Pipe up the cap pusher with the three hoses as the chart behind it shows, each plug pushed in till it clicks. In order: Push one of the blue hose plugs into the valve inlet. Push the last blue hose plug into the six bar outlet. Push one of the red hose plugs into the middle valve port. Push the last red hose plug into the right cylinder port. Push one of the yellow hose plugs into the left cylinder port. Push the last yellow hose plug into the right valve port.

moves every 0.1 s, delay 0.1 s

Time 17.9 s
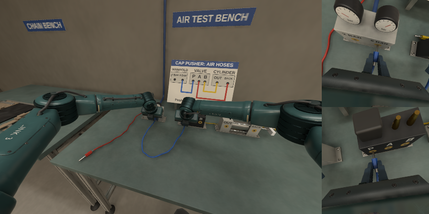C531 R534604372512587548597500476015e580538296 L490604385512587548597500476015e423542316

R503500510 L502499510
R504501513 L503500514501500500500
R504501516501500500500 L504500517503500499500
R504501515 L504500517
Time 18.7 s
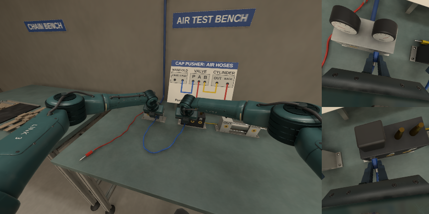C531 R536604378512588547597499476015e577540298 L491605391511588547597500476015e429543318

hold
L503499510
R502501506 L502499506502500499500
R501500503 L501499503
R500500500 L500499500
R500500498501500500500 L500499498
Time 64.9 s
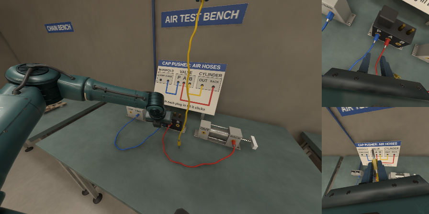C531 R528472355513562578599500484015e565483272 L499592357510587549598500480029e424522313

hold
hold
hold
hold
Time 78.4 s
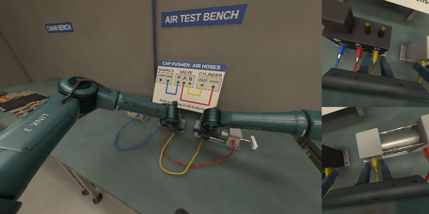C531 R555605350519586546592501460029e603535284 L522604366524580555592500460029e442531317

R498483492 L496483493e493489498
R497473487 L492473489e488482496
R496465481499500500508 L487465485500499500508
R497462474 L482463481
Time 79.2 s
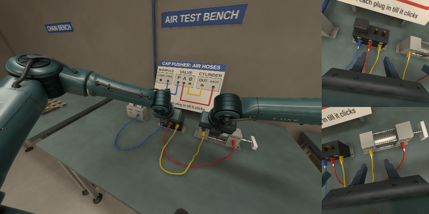C531 R554582333519586546592501460052e610524275 L510582354524580555592500460052e426516311

R505479470499500500509 L475479484499500500509e473488484
R503486480 L483487489500500500500
R501492489 L491493494
L496497498
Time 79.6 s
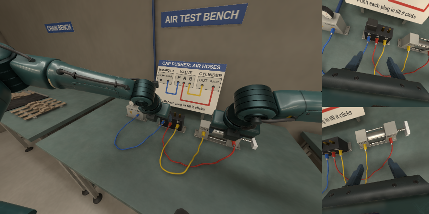C531 R556573320519587546592501460070e615519268 L499573347524580555591500460070e414510305

hold
hold
hold
hold
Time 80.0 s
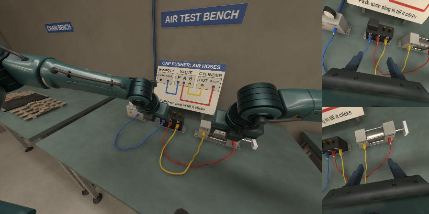C531 R556572319520587546592500460070e615519267 L498572346524580555592500460070e413510304

hold
hold
hold
hold
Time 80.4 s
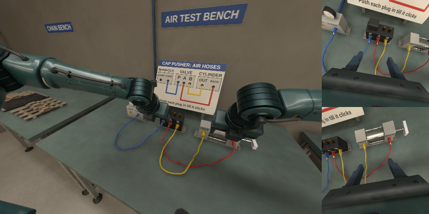C531 R556572319520587546592500460070e615519267 L498572346524580555592500460070e413510304

hold
hold
hold
hold
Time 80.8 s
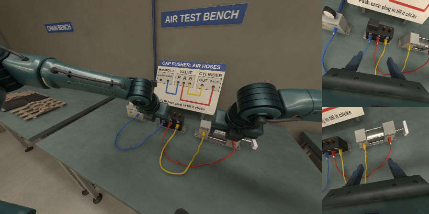C531 R556572319520587546592500460070e615519267 L498572346524580555592500460070e413510304

done
